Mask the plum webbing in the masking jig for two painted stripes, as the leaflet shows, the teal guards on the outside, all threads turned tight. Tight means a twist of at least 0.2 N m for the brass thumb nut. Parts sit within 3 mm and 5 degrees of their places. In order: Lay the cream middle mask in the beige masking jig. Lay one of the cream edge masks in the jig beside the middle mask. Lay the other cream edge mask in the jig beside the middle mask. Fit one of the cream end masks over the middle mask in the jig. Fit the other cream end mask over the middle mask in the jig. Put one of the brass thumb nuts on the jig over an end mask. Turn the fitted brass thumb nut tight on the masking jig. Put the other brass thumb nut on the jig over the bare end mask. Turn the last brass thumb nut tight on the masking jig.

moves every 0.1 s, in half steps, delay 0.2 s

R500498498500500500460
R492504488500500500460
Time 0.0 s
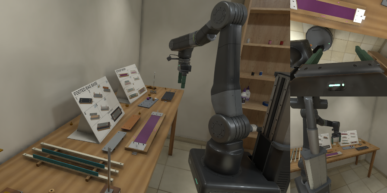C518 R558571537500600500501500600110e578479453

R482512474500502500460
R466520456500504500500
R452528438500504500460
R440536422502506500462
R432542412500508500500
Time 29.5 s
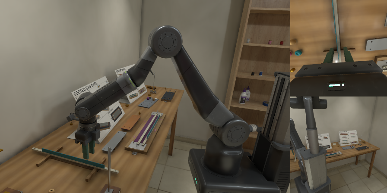C518 R448626428500600500530500595032e516505420

R440518520
R462530512
R482540506
R496538502
R500526502500500502468
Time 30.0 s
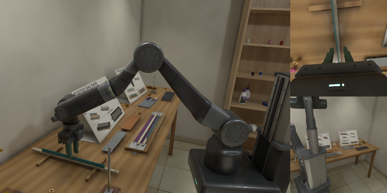C518 R429632434500600500530500595032e504518423

R502514500
hold
hold
hold
hold
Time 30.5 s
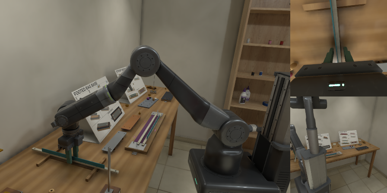C518 R428637434500600500530500595025e501522423

hold
hold
R502478500
R502458500
R512442500500502500500
R526440500
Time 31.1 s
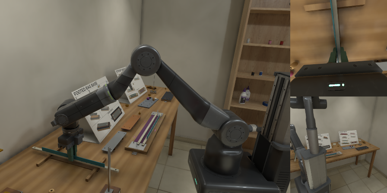C518 R428636434500600500530500595011e502521423

R556446498500506500500
R586460496500510500500
R608474496500512500500
R620486496500512498500
R624492496500514498500
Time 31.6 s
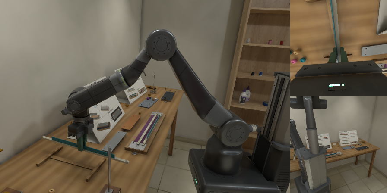C518 R442622434499600500536500593011e513508423

R626492498500514498500
R626492508500518500500
R622494518500522500500
R616496538500528498500
R606498558500534498500
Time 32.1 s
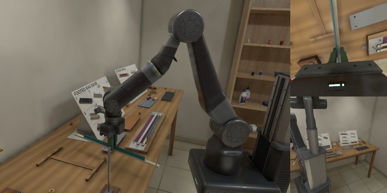C518 R472620434499600500547500588011e533492423

R586500582500540500500
R566502600500546500500
R548504612500548498500
R534504618500548498500
R526504622502550500500
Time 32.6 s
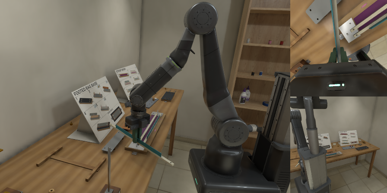C518 R498620454499600499577501564011e546485432

R522504624502550500500
R520502624502550500500
R518502626502550498500
R516502626502550498500
R514502622502548500500
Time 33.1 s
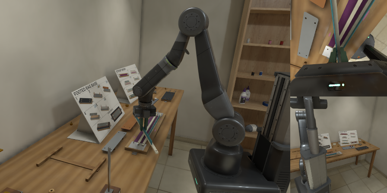C518 R505621486499600499597501523011e545487448

R512504610502544500500
R510506596502540500500
R506512578502532500500
R506520558502524500500
R504528538502516500500
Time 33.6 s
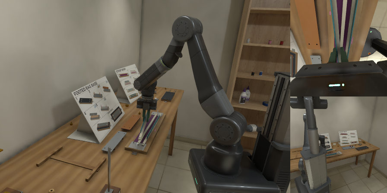C518 R508623515500600500598500483011e543493465

R502532524500510500500
R502530512
R502522504
hold
hold
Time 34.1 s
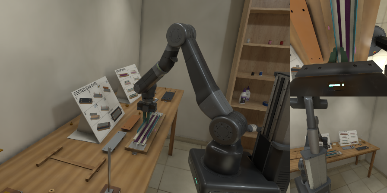C518 R509630523500600499596500472011e539499474

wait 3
R500500496
hold
R502498496
hold
hold
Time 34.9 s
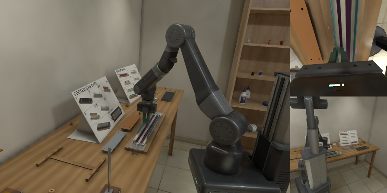C518 R508632523500600500596500472011e538500474

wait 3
R496502500
R492504502
R494508502
R500510500
R502512498
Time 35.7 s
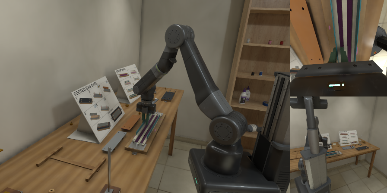C518 R507633524500600500596500472011e538501475

R502512498
R502508498
hold
hold
R502500498500502500510
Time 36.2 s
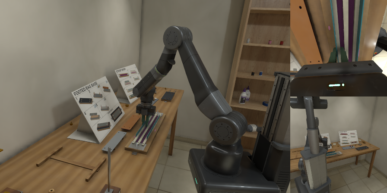C518 R507635524500600500596500472011e536502476

R502500498500502500506
hold
hold
R502496498
R502480498
R502462496
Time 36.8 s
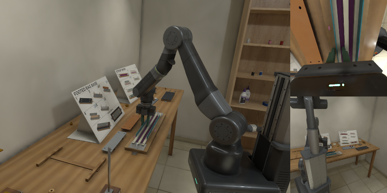C518 R507636524500600500596500472021e536503476

R500450490500498502500
R498448478500494500540
R492456450500486500540
R484470422500478500540
R480484398500472500540
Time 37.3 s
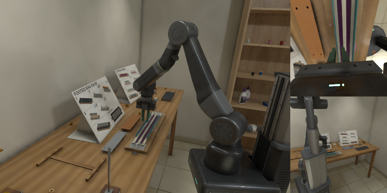C518 R507625520500600500597500475017e540497471

R478492386500470500540
R478496380500468500534
R476498380500468500500
R478500380498468500500
R476500380498466500500
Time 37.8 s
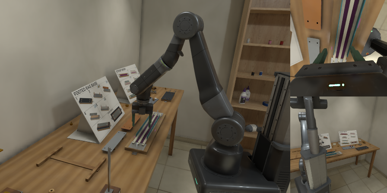C518 R501622492500600501600500501077e542490455

R476500380500466500500
R476498380500468502500
R480498390498470502500
R482498402498474500500
R484500420498478500500
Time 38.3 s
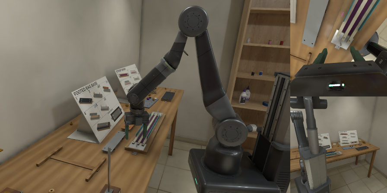C518 R495622460500600501595500531077e542487438

R488500438498482500500
R492500458498488500500
R496498474
R500498488500498500500
hold
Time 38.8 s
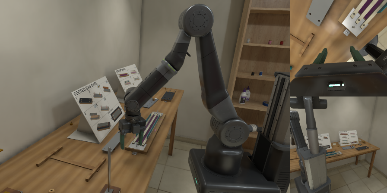C518 R491622443500600500589500546077e541487428

hold
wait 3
R500500502
hold
R502500502
hold
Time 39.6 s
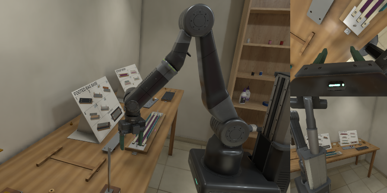C518 R491622443500600500588500547077e541487428

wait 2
B500497499
B500491498
B501485497
B501478496
B501472494
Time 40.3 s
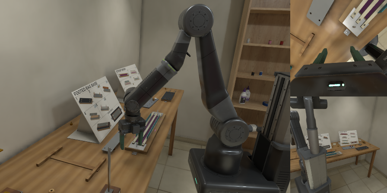C518 R491622444500600501589500546077e541487429

B501466493
B502461492
B502456491
B502451490
B502446489
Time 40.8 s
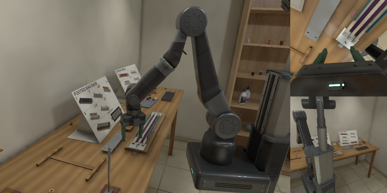C518 R491622463500600501590500544077e541487447

B502441488
B502438487
B503435486
B503432486
B503429486
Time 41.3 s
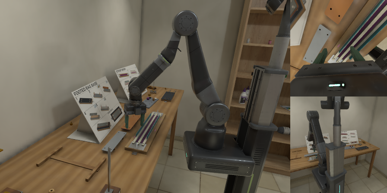C518 R492622497500600500591500541077e541487479

B502427485
B502426484
B503425484
B503425485
B503426485
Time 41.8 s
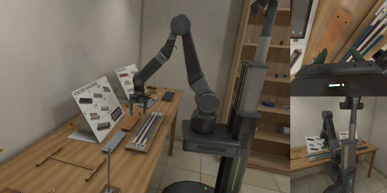C518 R496622541500600500593500535077e544487520

B502427485
B502429485
B502430486
B503433486
B503436487
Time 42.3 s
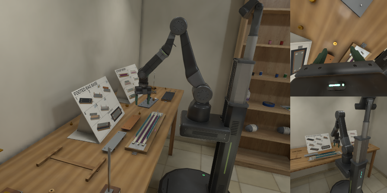C518 R502622587500600500595500530077e549487563

B502440487
B502443488
B502448489
B502453490
B502458491
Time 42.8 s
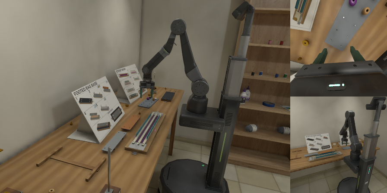C518 R510622625500600500597500525077e555487599

B502463493
B501469494
B501475495
B501482496
B501488498
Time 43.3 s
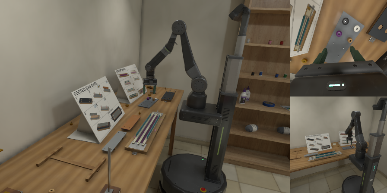C518 R515622648500600500597500523077e560487622

B500494499
hold
hold
hold
hold
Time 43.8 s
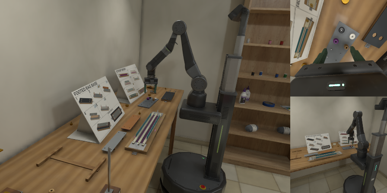C518 R517622656500600500598500522077e561487628

R498494520500514500500
R496486542500530500500
R492478568498546500500
R488472588498562500500
R486468606498574502500
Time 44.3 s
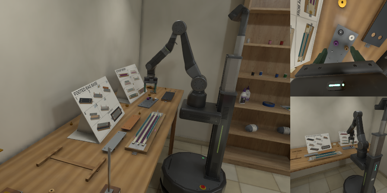C518 R516621660500600500599500511077e562487630

R484464616498580502500
R484462622498584502500
R484464622500584500500
R484464620500582502500
R484466620500578502500
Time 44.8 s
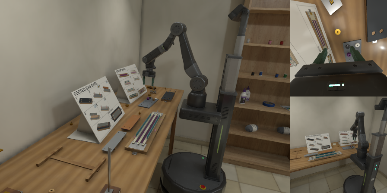C518 R513613685499600498588500453077e562490643

R486466622500574504500
R486470620500570504500
R490474610500558504500
R492482598500544506500
R494492584502524506500
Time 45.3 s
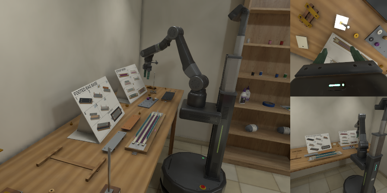C518 R508604722495600498528500404077e559497659

R492504576502510506500
R484522580500502506500
R474542590500498506500
R462558588
R458562578
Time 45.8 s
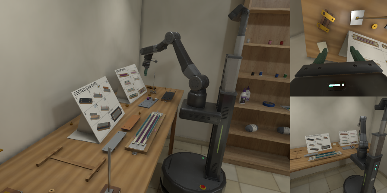C518 R505603743490600499506500400077e555508674

R462558562
R470552548
R476544534
R484540524
R492530512
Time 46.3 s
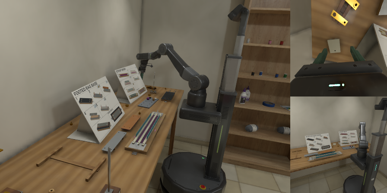C518 R495619765489599499508500400077e546533689

R498520504
R500508500
R500504498
hold
hold
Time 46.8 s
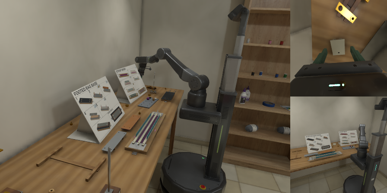C518 R492627769489599499508500400077e543541692

hold
hold
R502496496
hold
hold
hold
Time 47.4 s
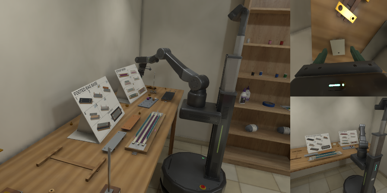C518 R492627769489599499508500400077e543541692

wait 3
R498512500
R494528502
R494540502
R494540502
R496534500
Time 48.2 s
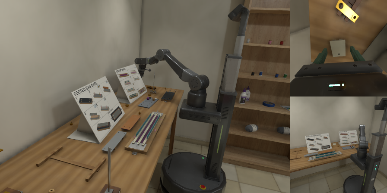C518 R491631770489599499508500400077e543543693

R496524498
hold
hold
R502498498
R502498498500500502460
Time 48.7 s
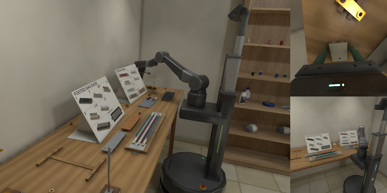C518 R490638770489599499508500400077e541549694

R502498498500500500460
R502496498500500500460
hold
R502498498500500500460
R502498498500500500490
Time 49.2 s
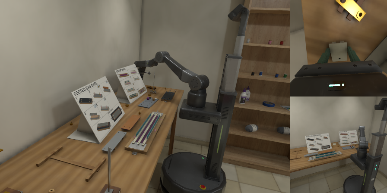C518 R490638770488599499508500400058e541549694

R500498498500500500490
R500498498500500500490
hold
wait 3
R502476496
R502452496502498500500
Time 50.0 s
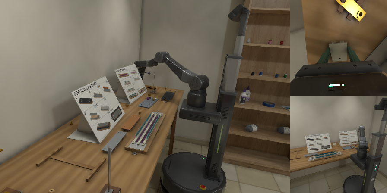C518 R490638770488599499508500400057e541549695

R506428494502492500500
R512414490500484500500
R526396482500464500500
R540386472500442500500
R550382464498426500500
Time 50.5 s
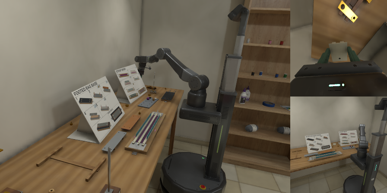C518 R492622769488599499517501401057e543541692

R554386456498418500500
R552398438500420500500
R548412416500426498500
R536436394500440498500
R522458378498454498500
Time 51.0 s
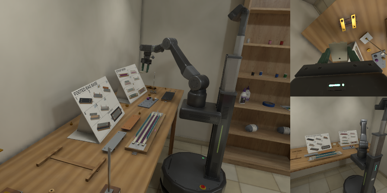C518 R505594757491599492575501434057e553519683

R512480370498470498500
R504494368500482500500
R498506366500490500500
R494512368
R494516368498498500500
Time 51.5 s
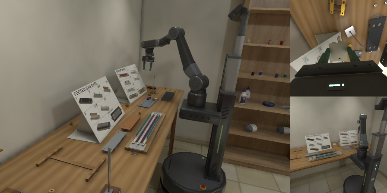C518 R509587728495599490592500461057e562497662

R494516370498498500500
R494516370
R492518370500498500500
R492516370
R494516370498498500500
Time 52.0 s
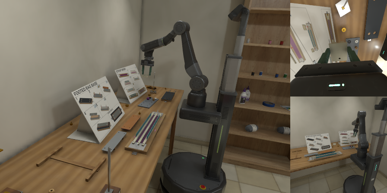C518 R507592690496599490593500463057e568487643

R494516370
R492516372
R492516372500498500500
R494518372
R494518370498498502500
